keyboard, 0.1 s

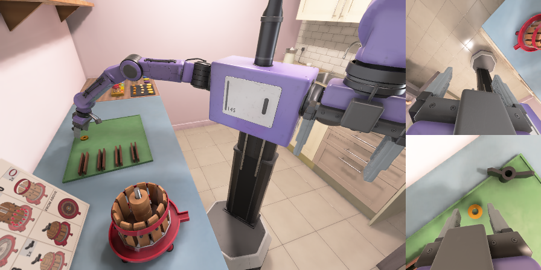R -663 562 848, -42 91 3, 6 0 100, 64. L 223 201 235, 0 100 0, -81 0 58, 94. Base. Camera 1468, 1 56 83, 100 -2 0

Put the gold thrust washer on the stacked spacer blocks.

R> f5
